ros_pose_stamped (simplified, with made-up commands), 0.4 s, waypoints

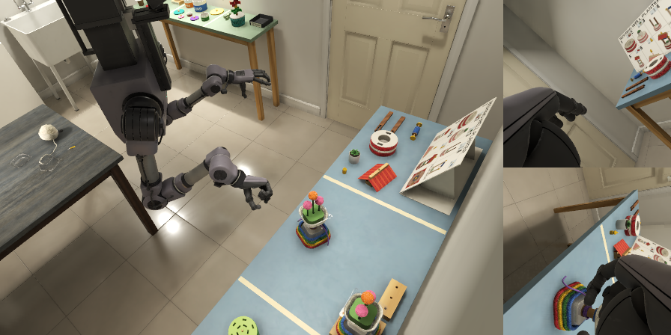R 362 -339 163, 26 -65 -71, 76 59 -26, 17, tips 16 24 109, 23 68 109, 5 44 74, -11 40 66, -27 38 60. L 450 307 220, 49 12 -87, -87 12 -47, 96, tips 15 22 118, 27 -115 120, 5 -117 119, -17 -116 115, -42 -112 96. Base. Camera 330 -1066 1151, 1 68 -73, 98 -15 -13
right_pose: {position: {x: 0.3623, y: -0.3386, z: 0.1634}, orientation: {x: 0.365, y: 0.851, z: -0.268, w: 0.267}}
right_gripper: {position: 0.0167}
right_thumb: {thumb_x: 0.0157, thumb_y: 0.0241, thumb_z: 0.1088}
right_index: {index_x: 0.0228, index_y: 0.0680, index_z: 0.1091}
right_middle: {middle_x: 0.0050, middle_y: 0.0436, middle_z: 0.0742}
right_ring: {ring_x: -0.0113, ring_y: 0.0401, ring_z: 0.0662}
right_little: {little_x: -0.0270, little_y: 0.0375, little_z: 0.0596}
left_pose: {position: {x: 0.4500, y: 0.3068, z: 0.2197}, orientation: {x: -0.651, y: 0.713, z: -0.123, w: 0.228}}
left_gripper: {position: 0.0960}
left_thumb: {thumb_x: 0.0155, thumb_y: 0.0221, thumb_z: 0.1175}
left_index: {index_x: 0.0269, index_y: -0.1147, index_z: 0.1204}
left_middle: {middle_x: 0.0050, middle_y: -0.1168, middle_z: 0.1192}
left_ring: {ring_x: -0.0172, ring_y: -0.1164, ring_z: 0.1153}
left_little: {little_x: -0.0419, little_y: -0.1116, little_z: 0.0960}
base: {forward: 0.0000, left: 0.0000, turn_left: 0.000}

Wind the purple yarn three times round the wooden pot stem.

finished: true
